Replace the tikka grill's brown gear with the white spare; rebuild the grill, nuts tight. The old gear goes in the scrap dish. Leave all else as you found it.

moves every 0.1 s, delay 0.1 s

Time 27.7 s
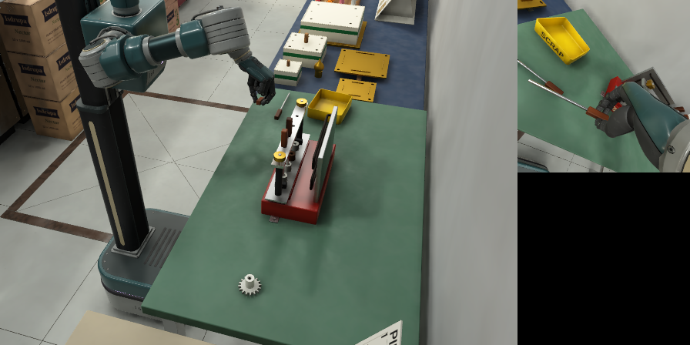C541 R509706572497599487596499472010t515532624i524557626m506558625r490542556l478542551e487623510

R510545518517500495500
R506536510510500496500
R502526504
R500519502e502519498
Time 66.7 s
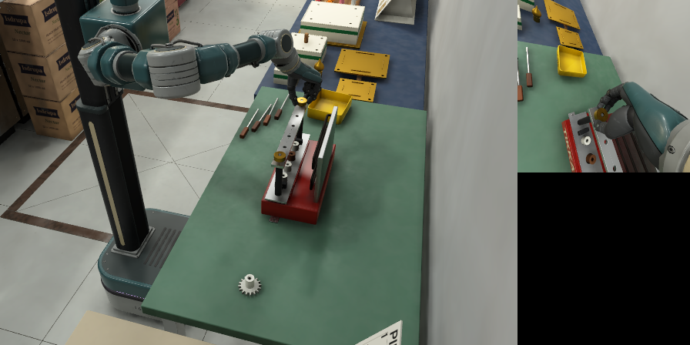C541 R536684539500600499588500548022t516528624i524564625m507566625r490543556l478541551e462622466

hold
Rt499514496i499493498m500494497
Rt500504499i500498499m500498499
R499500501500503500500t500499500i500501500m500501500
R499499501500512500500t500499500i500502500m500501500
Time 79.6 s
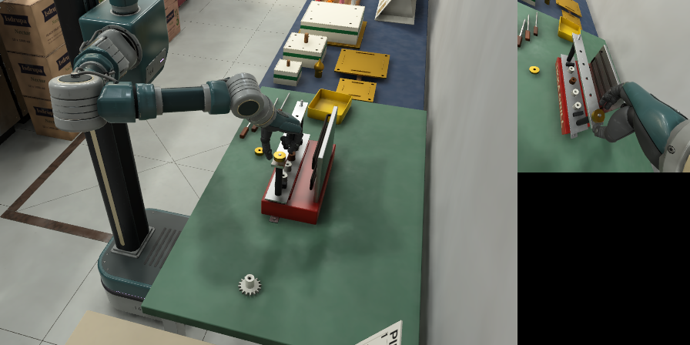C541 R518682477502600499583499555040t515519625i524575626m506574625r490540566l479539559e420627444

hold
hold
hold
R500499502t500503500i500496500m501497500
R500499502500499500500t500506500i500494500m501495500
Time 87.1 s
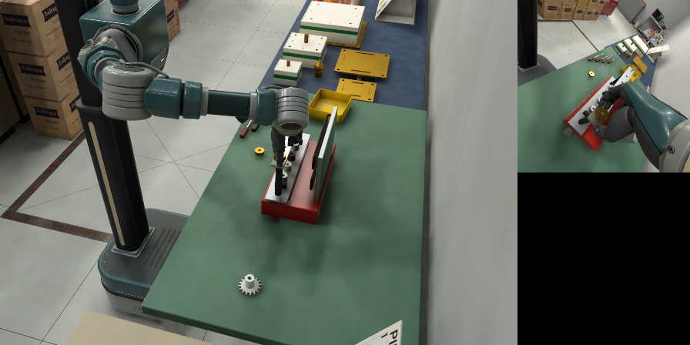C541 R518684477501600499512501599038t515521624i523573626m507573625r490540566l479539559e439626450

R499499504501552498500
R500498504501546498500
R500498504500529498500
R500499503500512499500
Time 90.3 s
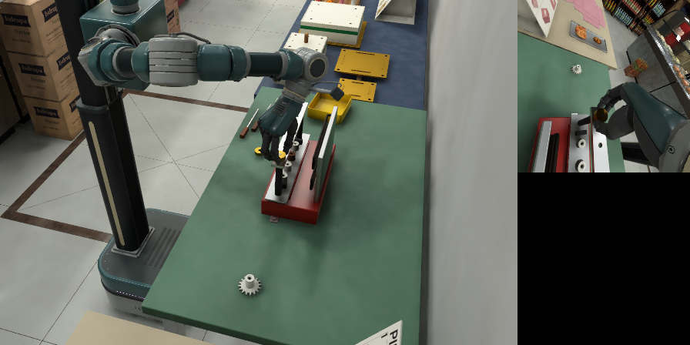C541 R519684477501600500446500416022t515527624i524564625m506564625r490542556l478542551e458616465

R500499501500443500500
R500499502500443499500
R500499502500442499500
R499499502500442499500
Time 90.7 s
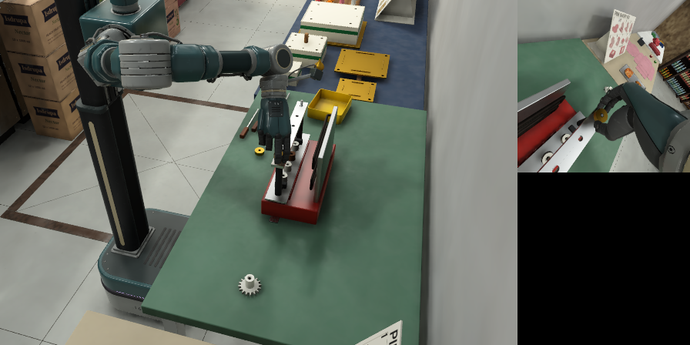C541 R519684477500600499515499401022t516527624i524563625m506564625r490542556l478542551e448615458

R499499502500443500500
R499499502500444500500
R499499502500446499500
R499499502501450499500
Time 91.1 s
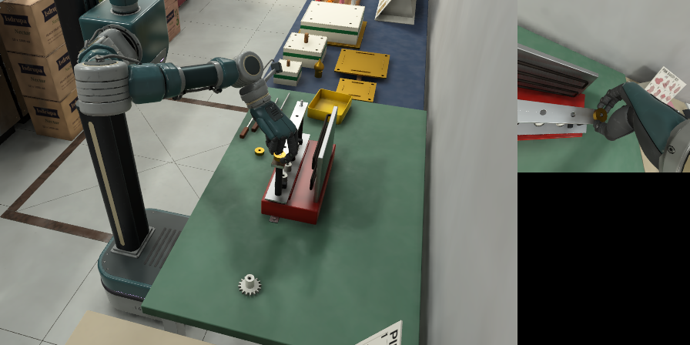C541 R519684477500600498587499451022t517527624i524564625m506563625r490542556l478542551e425625446

R499499502501455499500e475515492
R500499502501460499500t498518495m500494498r500501499
R500498502501474498500
R500498501501489498500
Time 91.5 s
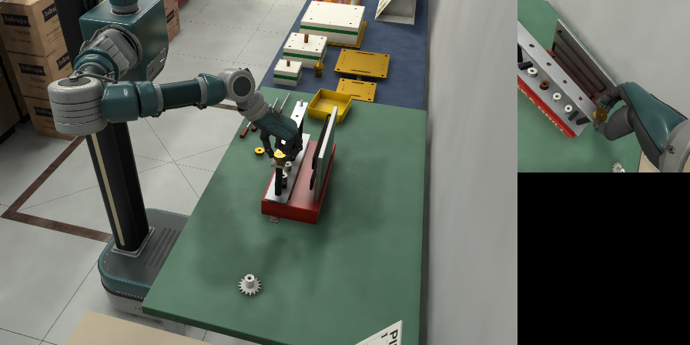C541 R519684477501600497600500505022t518527624i524564625m506563625r490542556l478542551e419629443

hold
hold
R500499502501501500500t498515496i499492498m500495498
R500499502501503500500t499506499i499497499m500498499
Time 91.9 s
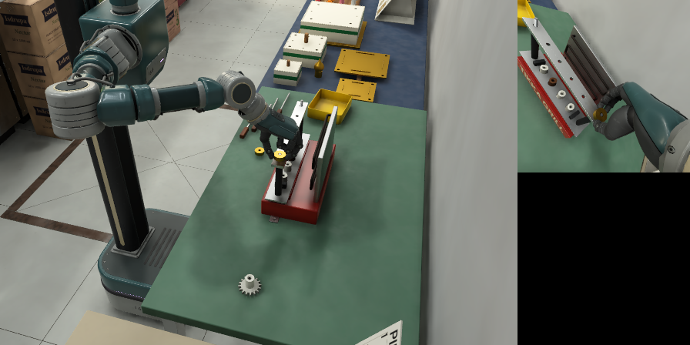C541 R519684477502600498599499515022t517527624i524564625m506564625r490543556l478542551e418630443

R500499502501511500500t500499500i500501500m500501500
R500499502501521499500t500499500
R500499502501533499500t500499500i500502500m500502500e509502501
R499500502501542500500t501499500i500502500m500502500e519509501
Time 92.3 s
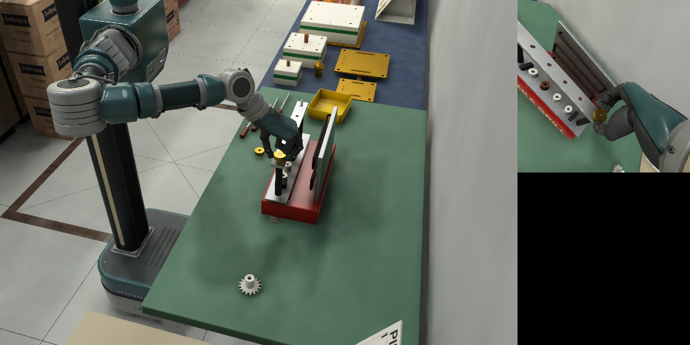C541 R519683477501600498600498494026t517524624i524566626m506565625r490543556l478542551e419629443

R499500503501550500500t501496500i500506500m500506500r500500501l500500501
R500499503500556499500t499495500i500506500m500507500r500498504
R500499502500559499500r500499503l501498505
R500499502500560500500t498499500r500498506l500499503e551483525
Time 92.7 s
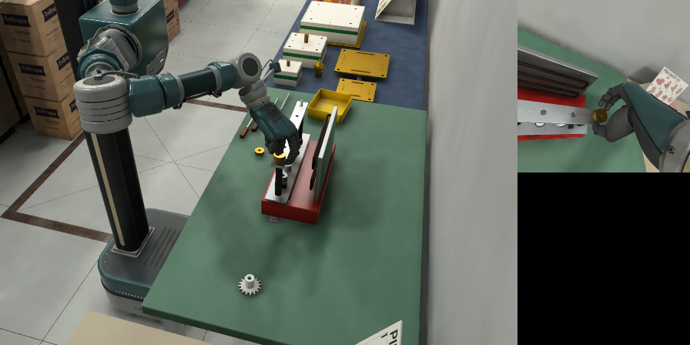C541 R519684477502600499570499428036t517521624i524572626m506572625r490542558l478542552e430628446

R499499501500561501500r500499505l500499502
R499499501500561501500r500500504l501498503e547486531
R499500502501561501500r500500502e540481533
R499499501501561500500r500500502l501499503e534483532
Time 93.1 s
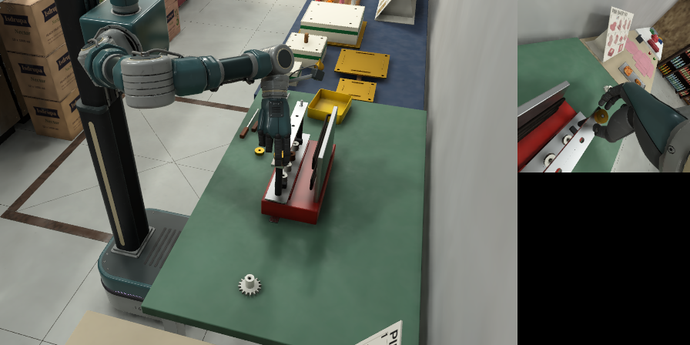C541 R519684477501600500490500400038t515520624i524573626m506573625r490541564l479539557e451622457

R498499501500560500500r500500502e529495526
R498499501500560500500e524499522
R499500501500560500500r500500501l500501501
R499499501500560499500e513510508
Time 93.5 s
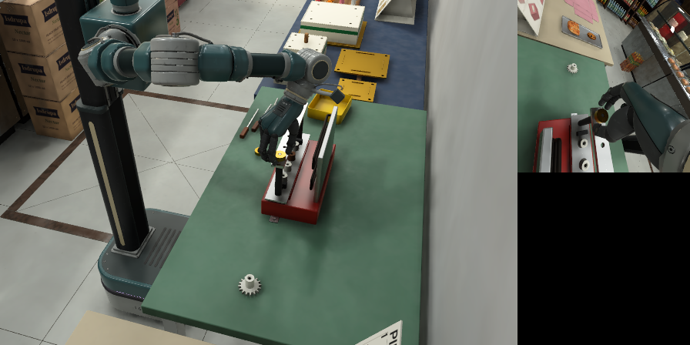C541 R519684477501600500417501444038t515520624i524573626m506573625r490541566l479538559e463618468

R498500501501560500500
R498499501501560499500
R498500501501560499500
R498500501501560499500
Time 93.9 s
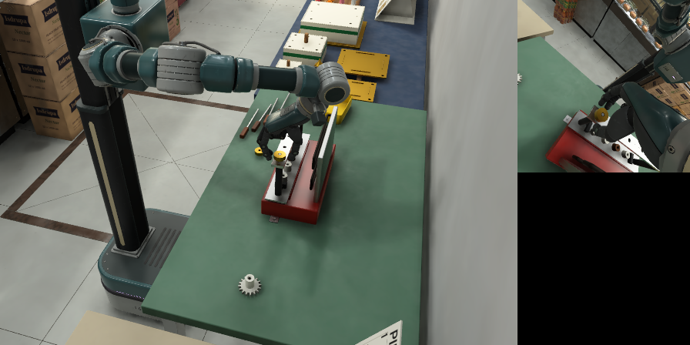C541 R519684477502600500407502537038t515520624i524573626m506573625r490540566l479539559e463624467

R498500501501560500500
R498499501501560500500
R498499502500560499500
R498499503500560499500
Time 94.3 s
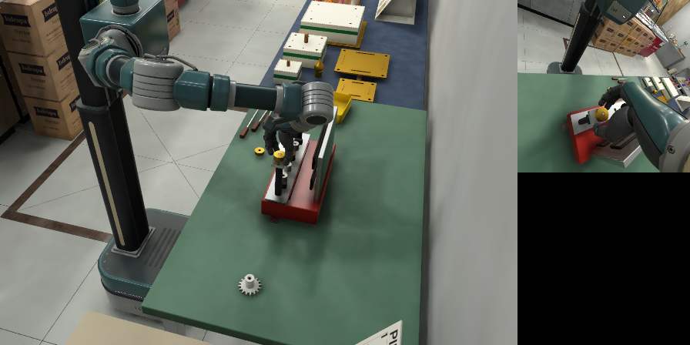C541 R519684477501600500459501591038t515520624i524573626m506573625r490540566l479539559e454625458

R498499503500560499500e446506472
R499499503501560498500
R499499503501557498500
R499498504500552498500
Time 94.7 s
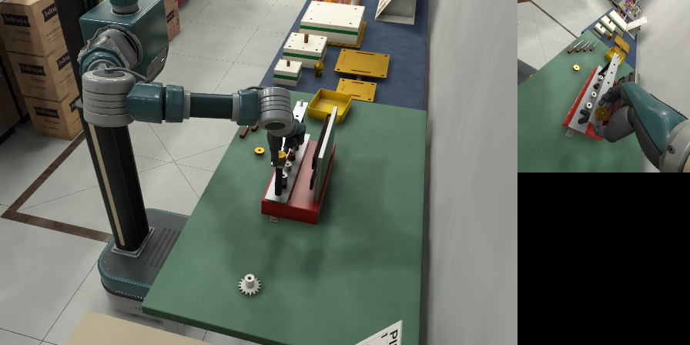C541 R518684477501600500551500586038t515520624i524573626m506573625r490540566l479539559e428625446

R500499504500546498500
R500498504501530498500
hold
R499500501500502500500
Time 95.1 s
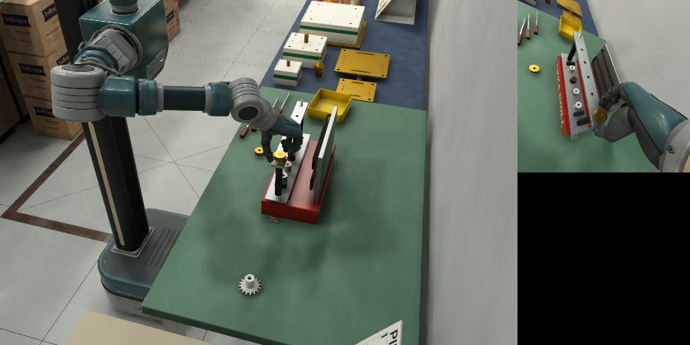C541 R518683478502600500583498556038t515520624i524573626m506573625r490540566l479539559e420622446

hold
Rt500502500i499497500m500498500
R499499502499499500500t500504500i499494500m500495500
Rt500504500
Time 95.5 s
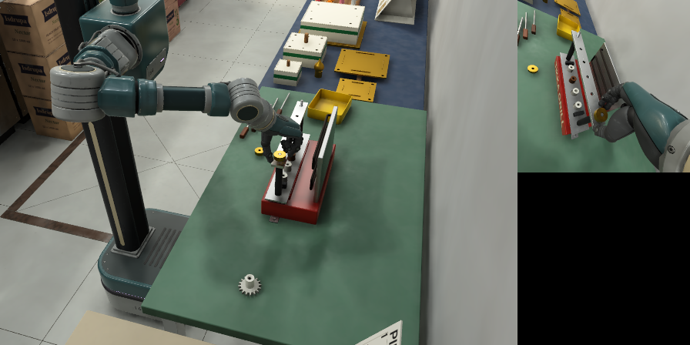C541 R518684477502600500583498555035t515521624i524571626m506572625r490540566l479539559e420622446

R499500501500498500500t500504500i500494500m500495500
R499500501500497500500t500503500i500494500m500495500e500509497
R499500501500491500500t500503500i500497500m500495500e503515496
R498500501500484500500t500504500i500500499m500498500
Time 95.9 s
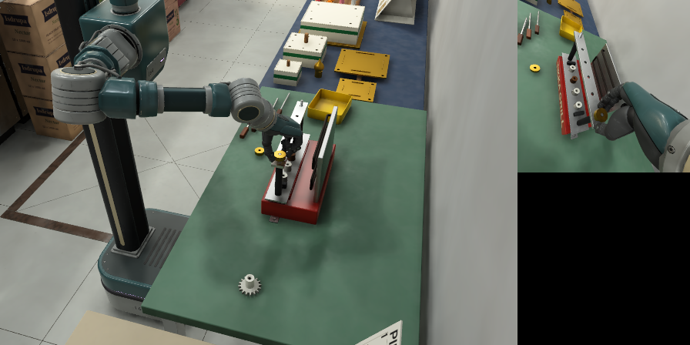C541 R519684477502600499581499559025t515525624i524566626m506566625r490540566l479539559e420623445

R498500500499473500500t500505499i500495499m500498499r500500499
R499500501499462500500t500512497i499490497m500494497r500500497l500500498
R499500501499453501500t501515495i498487496m500491496
R499500500499447501500t501516495i498487496m500490496r500500497l501500497
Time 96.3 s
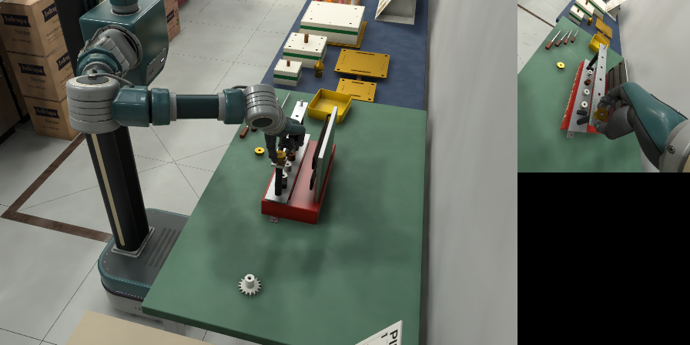C541 R519684477503600499548499587022t516528624i524565626m506565625r490540564l479539558e426628445

R499499500499443500500t501514496i498489497m500492497r500500497
R499499500499442500500t501516496i498488497m500491497r500500497l501501498
R499499500499442500500t501516495r500500497l500500498e550499527
R499499500499443501500r500500497l500500498
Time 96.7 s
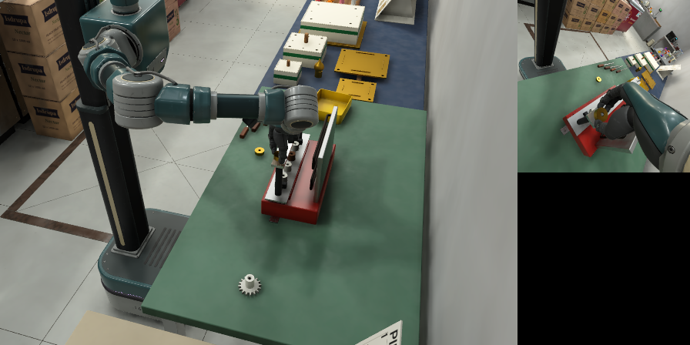C541 R519684477503600500460501592022t515528624i524565626m506565625r490540561l479540555e450630454

R499499500498443501500i498488496l500500498
R499500500498443500500r500501497l500501498e531496526
R499499500499443500500e524485526
R500499500499443500500e517480523
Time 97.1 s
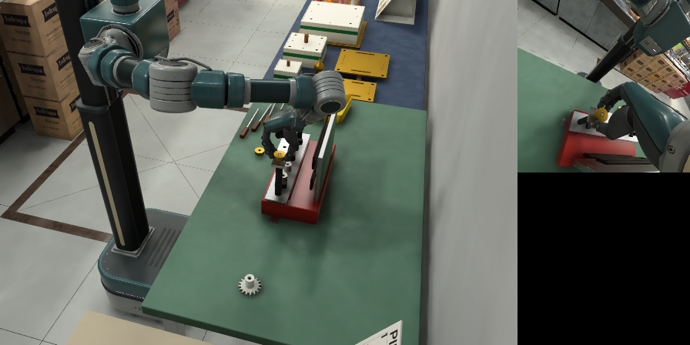C541 R519684477503600501406502533022t515528624i524564625m506565625r490541557l479540553e463627465

R500499500498443500500t503517495m500492497r499501499l500501499
R500499500498442500500e501485508
R500499500498442500500
R500499501499443500500r500501499l500501499
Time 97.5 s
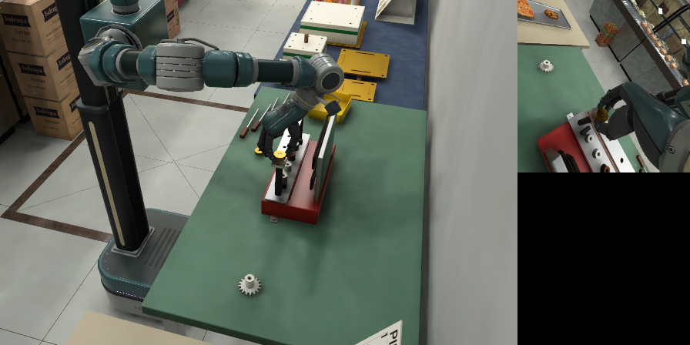C541 R519684477501600500412501453022t515528624i524564625m506564625r490542557l478541552e464620469

R500499501499443500500
R501499501499443499500e478487487
R501499501500443499500
R500499501500443500500
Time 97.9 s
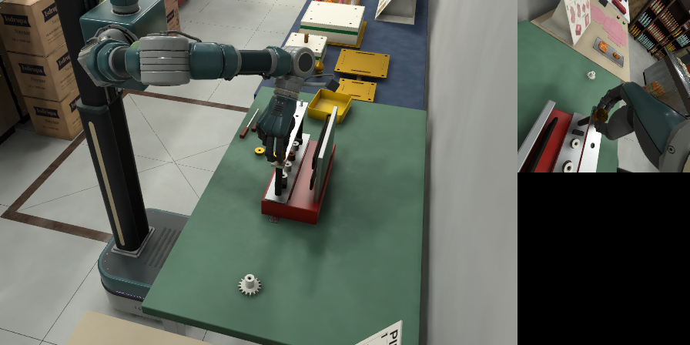C541 R519684477501600500474500403022t515527624i524563625m506564625r490543556l478542551e455615463

R500499502499443500500
R500499502499442499500
R500498502500442499500
R499498502500443499500t502517496i499491498m500495498r500501500
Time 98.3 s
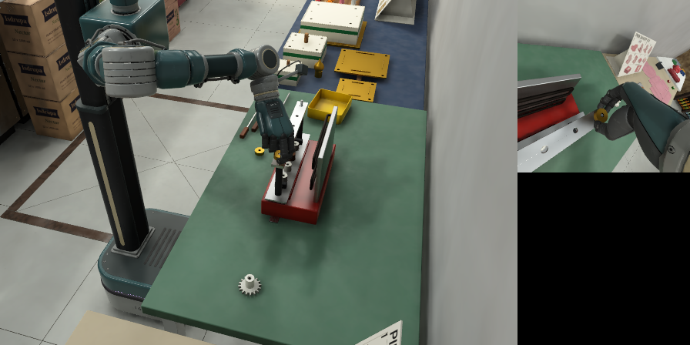C541 R519684477501600499545499411022t516527624i524563625m506563624r490543556l478542551e443616455

R500499502500445499500t501519494i498490497m500494497
R500499502500446499500
R500499502500450499500
R500499502500455499500m500494498e475514492
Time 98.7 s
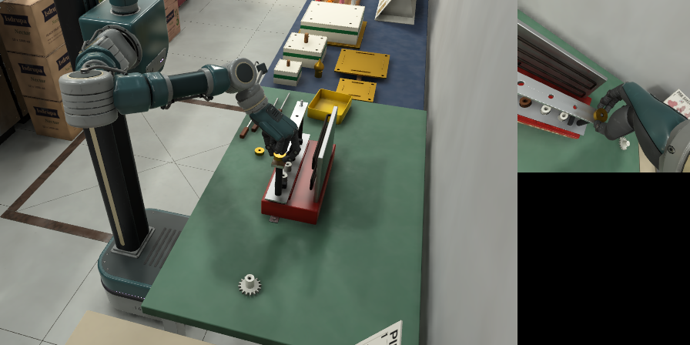C541 R519684477501600499595499469022t516527624i523564626m506563624r490543556l478542551e424625445

R500498501500460499500
R500498501500474499500
hold
hold
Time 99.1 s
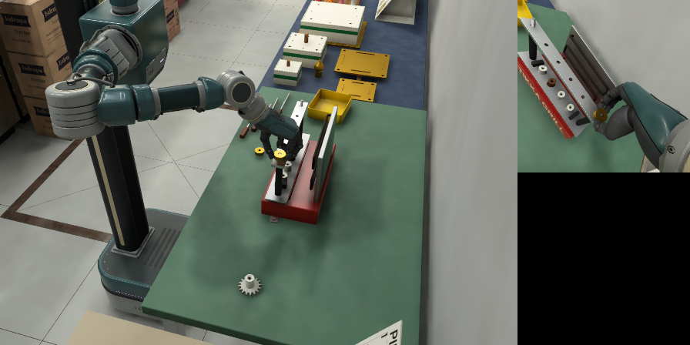C541 R519683477502600498599498515022t517527624i523564626m506563625r490543556l478542551e418630443

hold
Rt499510498i499494499m500497499
R500499501501503500500t500501500i500499500m500499500
R500498501501511500500t500499500i500501500m500501500
R500499502501521500500t500499500i500501500m500502500
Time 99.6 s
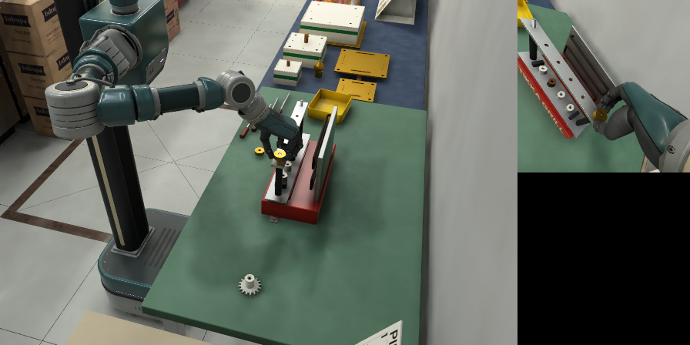C541 R519683477502600498599498512024t517526624i524565626m506564625r490543556l478542551e418630443

R499500502501533500500t500499500i500502500m500503500e510501501
R499500502501542500500t500498500i500503500m500503500e519504502
R499499502501549499500t500494500i500508499m500507500r500499502l500499501
R500499503501554499500t499495500r500498506l501498505
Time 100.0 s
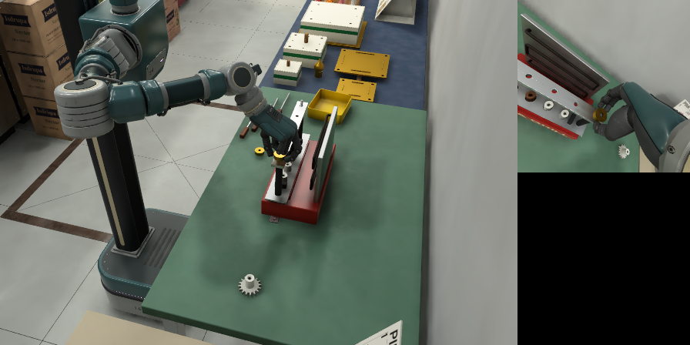C541 R519683477501600499593498463029t517523624i524568626m506567625r490543556l478542551e422629444

R500499503500556500500t499498500i500504500r500499504l501497505e547482519
R500500502500557501500i500501500m501502500r500497504l500499504e549481524
R499500501500557500500t499501500r500498504l500500503e547483527
R499500500501558500500
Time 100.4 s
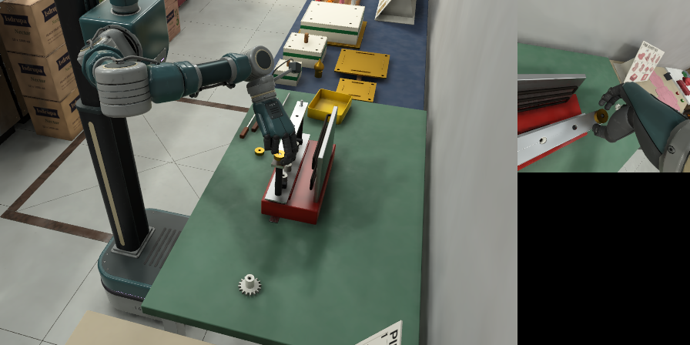C541 R519683477502600499528499404038t516520624i524573625m506573625r490540562l478540557e444622454

R498499501501558501500e540491528
R498500501501557501500r500500502l500500501e536489530
R499499501501557500500e530492527
R499499501501557500500r500501501e525496524
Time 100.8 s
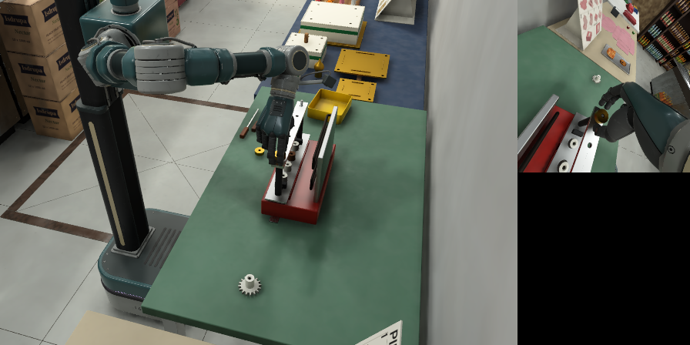C541 R519683477502600500448501414038t515520624i524573625m507573625r490539565l478540558e459618465

R498500501501557500500l501499501e521502518
R499499501500557500500
R499499501501556500500
R498500501501556499500
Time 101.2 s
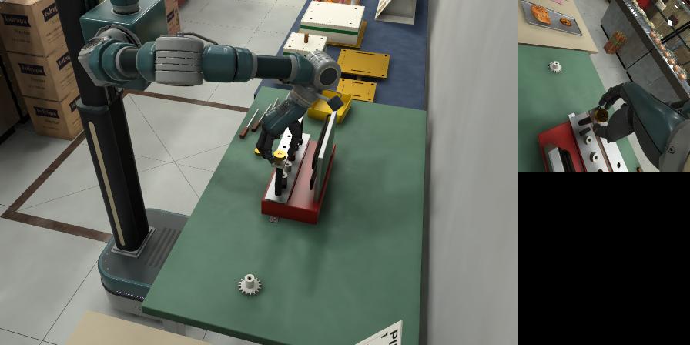C541 R519683477502600500405502470038t515520624i524573625m507573625r490540566l479539559e464619470

R498500501501556499500e497511492
R498500501501557500500
R498499501501557500500
R498499501501556499500
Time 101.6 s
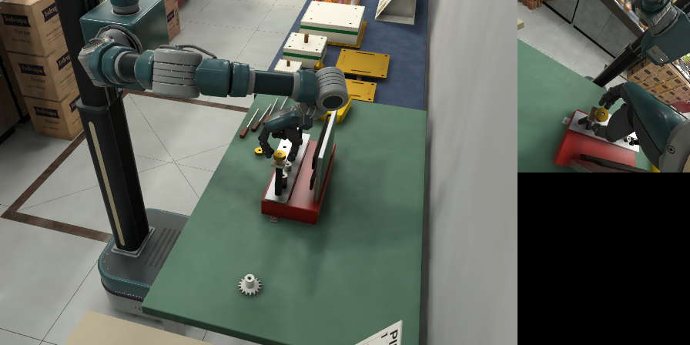C541 R519684477502600500413502549038t515520624i524573625m507573625r490540566l479539559e463623466

R498499501500542499500
R498499502500521500500
hold
hold
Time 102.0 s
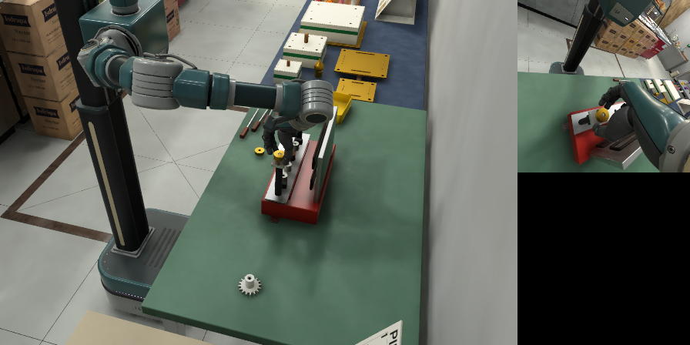C541 R518683477502600500447502585038t515520624i524573625m507573625r490540566l479539559e455624459

hold
R499500502500499499500t500505500i500495500m500496500
R499499503500498499500
R500499503500498500500t500505500i500495500m500496500
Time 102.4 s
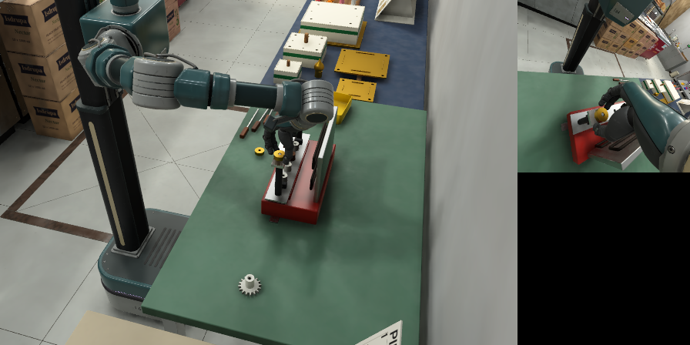C541 R519684477503600500446502584031t515524624i524570625m507570625r490540566l479539559e454625459

R500499502500496500500t500504500i500495500m500496500
R499500501500491500500t500504500i500495500m500496500
R499499501499483500500t500504500i500495500m500496500
R499499501499472500500t500501500i500499500m499500500
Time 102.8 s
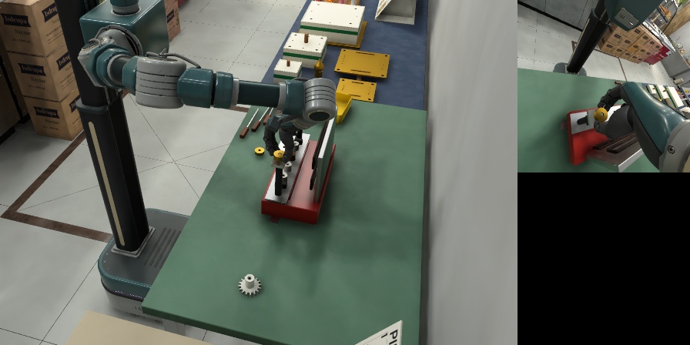C541 R519683477503600500438502578025t515526625i524566626m507567625r490540566l479539559e456625460

R499500501499461501500t500508498i499496499m500497499r500500499l500500499
R499500501499452501500t501516495i499492497m500493497r500500497l500500497
R500499501498446501500t501520494i498490497m500491497
R499499501498443501500r500500497l501500497e510490514
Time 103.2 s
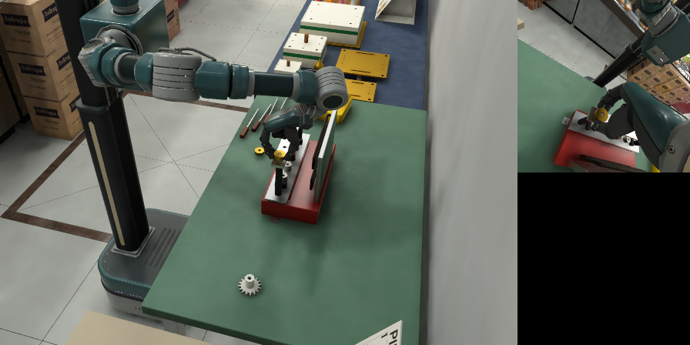C541 R519684477502600500405502530023t516528624i524565625m506567625r490540564l479539557e463625466

R499499501499442501500i498489497m499490496r500500497l501501498
R499499501499441501500t500519494l501501498
R499499501499442501500i499490497r500500497l500500498e490486497
R499499502499442501500
